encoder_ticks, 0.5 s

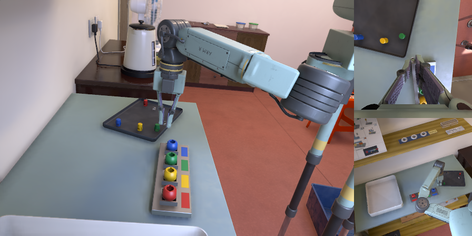R joints -71 103 80 107 74 95 49, 675 124 83, 0 0 -100, -100 -4 0, 11. Torso joints 560. Camera 578 837 440, 8 -90 -44, -98 -14 11
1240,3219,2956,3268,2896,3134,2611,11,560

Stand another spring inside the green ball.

1100,3196,2949,3244,2918,3158,2774,8,560
